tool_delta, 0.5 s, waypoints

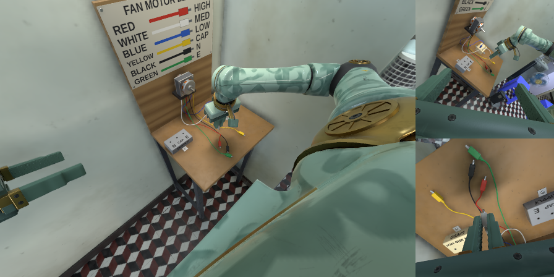R 41 460 416, -8 98 16, -87 1 -48, 10. L -268 272 145, 57 38 73, 81 -38 -44, 110. Base. Camera 557, 0 80 60, 100 0 0

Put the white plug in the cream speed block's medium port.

R419419524500436504490 L500500500 B500500500
